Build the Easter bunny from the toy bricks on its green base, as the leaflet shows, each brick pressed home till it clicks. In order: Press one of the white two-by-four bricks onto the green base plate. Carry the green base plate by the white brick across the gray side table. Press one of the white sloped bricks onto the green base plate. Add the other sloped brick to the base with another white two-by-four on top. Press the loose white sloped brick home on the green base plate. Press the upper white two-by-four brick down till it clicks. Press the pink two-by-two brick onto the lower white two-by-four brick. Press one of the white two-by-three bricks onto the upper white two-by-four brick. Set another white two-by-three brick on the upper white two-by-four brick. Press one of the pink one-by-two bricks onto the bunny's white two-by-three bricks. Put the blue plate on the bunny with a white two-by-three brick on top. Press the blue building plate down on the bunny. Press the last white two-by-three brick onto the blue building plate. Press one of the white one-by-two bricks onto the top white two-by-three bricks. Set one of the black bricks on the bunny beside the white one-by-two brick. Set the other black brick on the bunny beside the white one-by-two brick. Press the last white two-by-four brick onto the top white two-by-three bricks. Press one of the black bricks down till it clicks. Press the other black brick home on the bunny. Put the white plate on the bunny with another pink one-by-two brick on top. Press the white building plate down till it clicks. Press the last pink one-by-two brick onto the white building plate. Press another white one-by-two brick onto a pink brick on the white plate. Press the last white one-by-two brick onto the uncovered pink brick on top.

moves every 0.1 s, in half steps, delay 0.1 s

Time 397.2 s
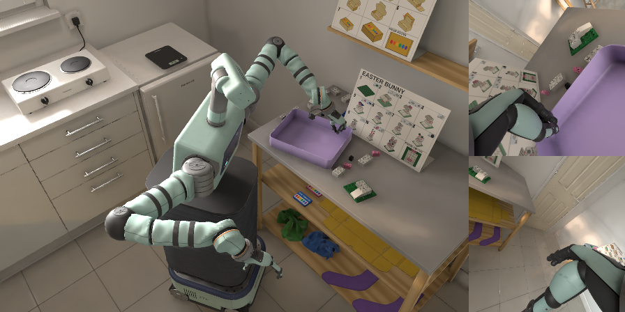C543 R509764413500600500598500482081t513490603i518589604m503590605e413717424 L601794605509598516412500548000t513467605i518457606m503458605e530717657

L487496621492468504500t500495498i500505498m500502499e441490514
L487496621493468502500t501491496i499507497m500503498
L487496621493468502500t500496498i499503499m500501499
L485496620493468502500t501497499
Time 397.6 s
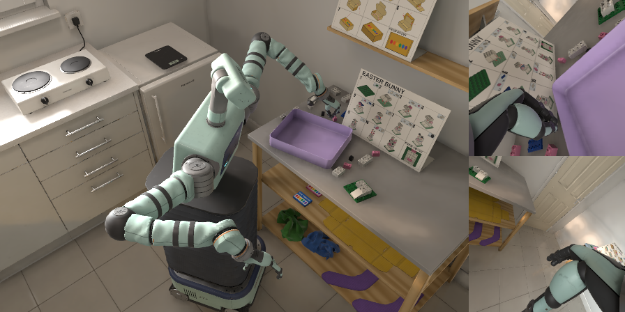C543 R509764413500600500598500482081t513490603i518589604m503590605e413717424 L598794632503599512403500524000t512465604i518459605m503459605e517714661

L485496620491468501500
L487496621492466499500e480500503
L487496621494466500500e488506504
L493494617494466498500e501506503
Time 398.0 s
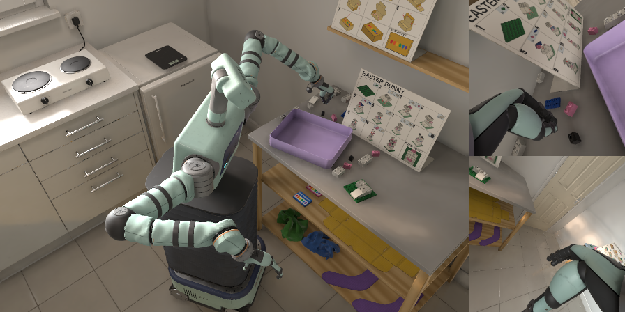C543 R509764413500600500598500482081t513490603i518589604m503590605e413717424 L596794659500600505400500499000t512466604i517458605m503459605e510712661

L502494608496464494500e512508502
L533496583500458489500
L562496557504454482500
L580498532510454480500
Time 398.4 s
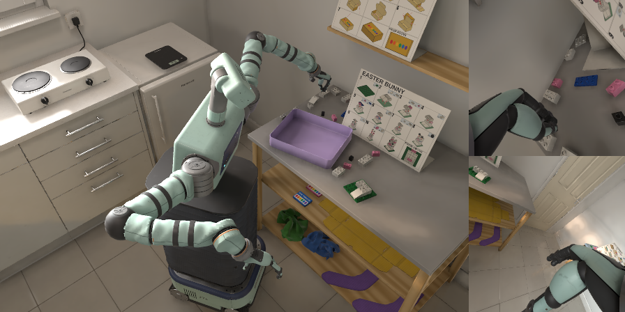C543 R508764413500600500598500482081t513490603i518589604m503590605e413717424 L599793682503600502405504470000t512466604i517458605m503459605e514713661

L591498515512454479500
L596498510517454478500
L595502508518454479500
L578514503515464482500t501497499i500503499
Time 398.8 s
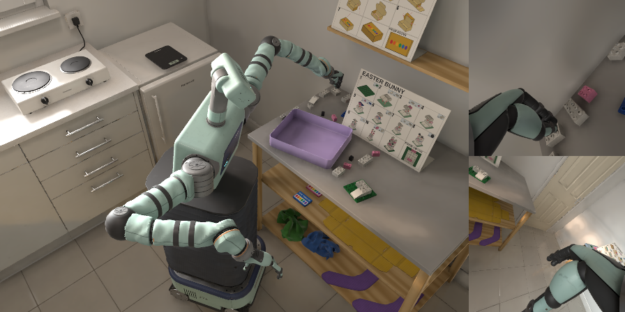C543 R509764413500600500598500482081t513490603i518589604m503590605e413717424 L619794688515598512423519440000t512466604i517458605m503459605e530719658

L548528499511478489500
L522532498507488494500
L508524496
L499514497503500499500
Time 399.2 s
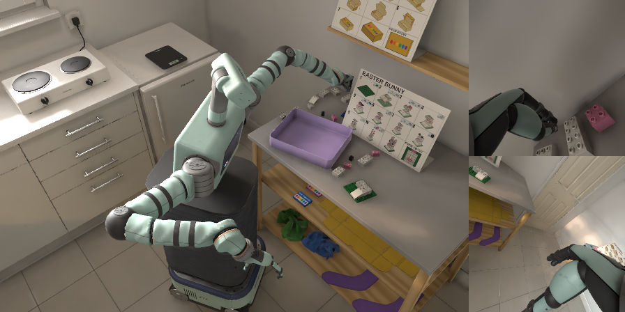C543 R509764413500600500598500482081t513490603i518589604m503590605e413717424 L630800689520595522438530428000t512466604i518458605m503459605e543727652

L499504497
hold
hold
hold
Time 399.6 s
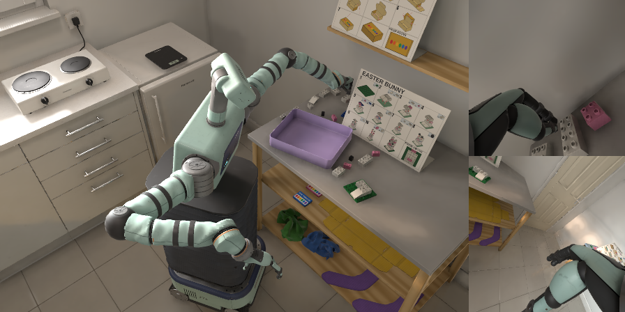C543 R509764413500600500598500482081t513490603i518589604m503590605e412717424 L631802689520595523438531428000t512466604i518458605m503459605e544729651

hold
hold
L496494499
hold
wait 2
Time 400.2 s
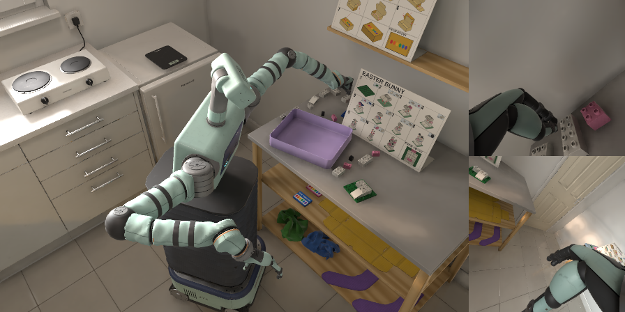C543 R509764413500600500598500482081t513490603i518589604m503590605e413717424 L631802689520595523438531428000t512466604i518458605m503459605e544728651

L494504498
L492512499
L494522500
L496526500
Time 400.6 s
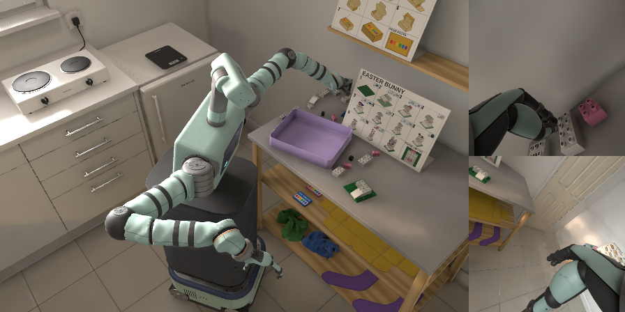C543 R509764413500600500598500482081t513490603i518589604m503590605e413717424 L630804688520595523438531428000t512466604i518458605m503459605e544729651

L496522500
L497516497
hold
L498500499
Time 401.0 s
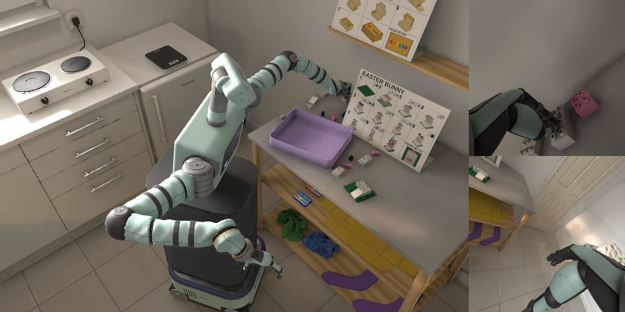C543 R509764413500600500598500482081t513490603i518589604m503590605e413717424 L629809688520595523438531428000t512466604i518458605m503459604e546732651

hold
hold
L486500497
L472500496
L457500495t501496498i500504498m500501500
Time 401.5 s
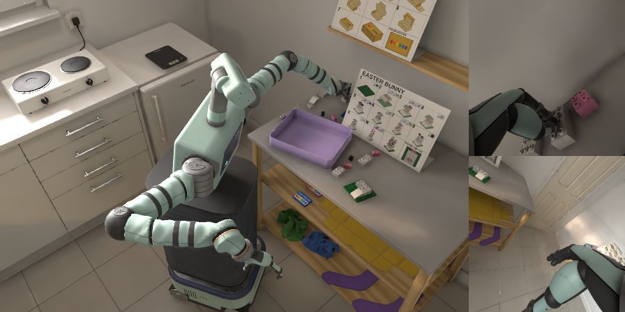C543 R509764413500600500598500482081t513490603i518589604m503590605e413717424 L629809688520595524438531428000t512466604i518458605m503459604e545731651

L446500490t501491497i499507497m501502499
L442500489t501490497i499507497m501503499
L442498489
L444498485
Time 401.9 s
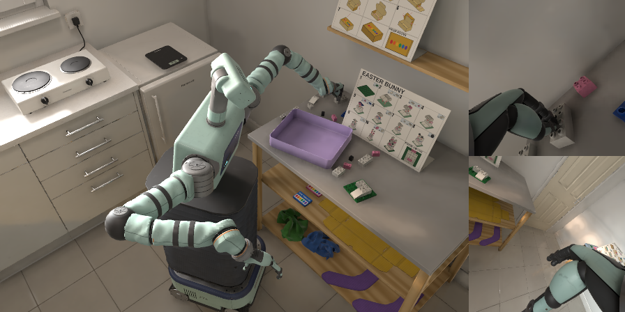C543 R509764413500600500598500482081t513490603i518589604m503590605e413717424 L618809687521595524438531428000t512464604i518458605m504460604e538726655

L446498480
L451496471i499508497
L456496462
L460498459
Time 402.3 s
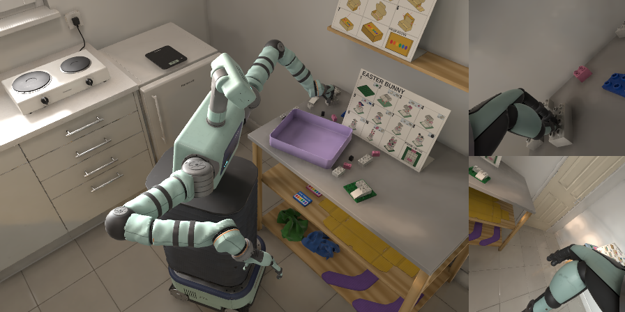C543 R509764413500600500598500482081t513490603i518589604m503590605e413717424 L606809682521595524438531428000t512464604i518458605m504459605e531721658

L460498459
L462496464
L469492469
L481480482
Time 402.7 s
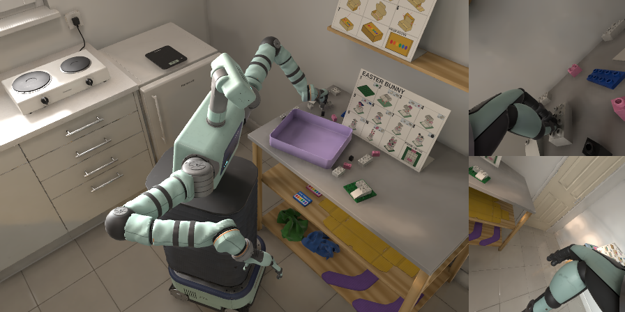C543 R509764413500600500598500482081t513490603i518589604m503590605e413717424 L598809674521595524438531428000t512464604i517458605m504460604e527718659

L492468493
L496466499
L498472499e479496505
L500482500e488502504
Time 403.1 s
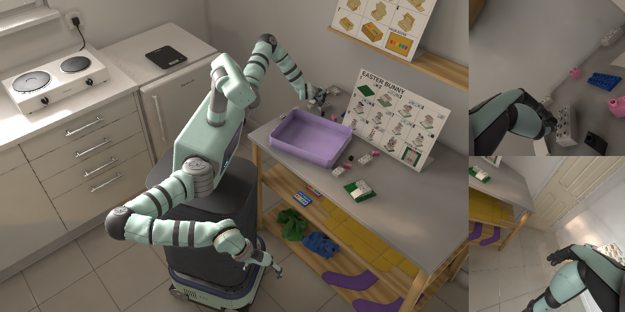C543 R509764413500600500598500482081t513490603i518589604m503590605e413717424 L595804671520595523438531428000t512464604i517458605m504460604e523715659

Le497502501
L497496501t501494498i500505498m500501500
Lt501499499i500502499m499500500
L499496497500502500500i500502499
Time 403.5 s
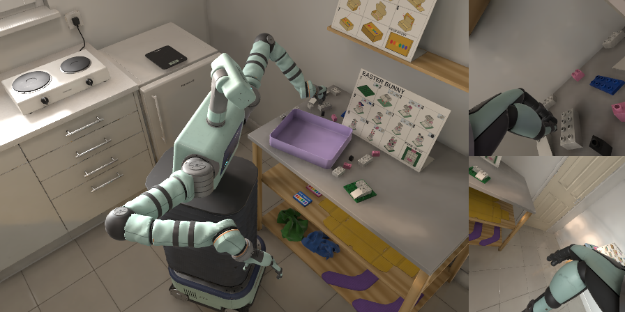C543 R509764413500600500598500482081t513490603i518589604m503590605e413717424 L595802671520595523438531428000t512464604i517458605m504459605e521715660

L499490487497508503500t500506500i501494501m499492501
L498482471491516507500t500519501i501482502m499482502
L498470448483530517500t500527501i502471501m500475501
L498460425478544524500t500523500i499477499m501476499
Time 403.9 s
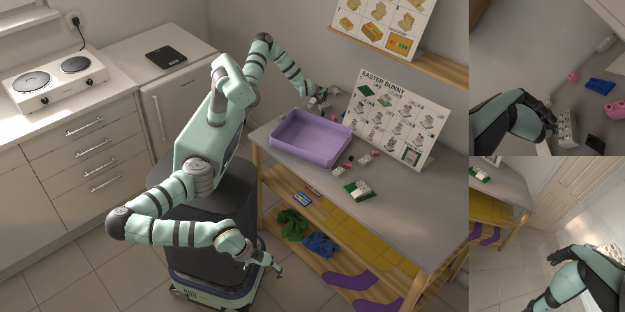C543 R509764413500600500598500482081t513490603i518589604m503590605e413717424 L595800668519596519432527431008t512472604i518452606m503451606e519714660

L507456408480554525500t501513499i499486498m501485499
L518462400485558524500
L535478396492560516500
L547492392495560509500t500501500m500499500
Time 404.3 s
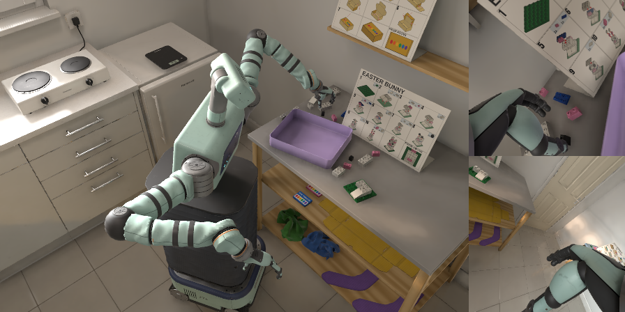C543 R508764413500600500598500482081t513490603i518589604m503590605e413717424 L596792648504600502408504460052t513493604i518428605m503428605e514710660

L553500392497558503500
L556502391498558499500
L558502391498558499500
L558502391500558500500
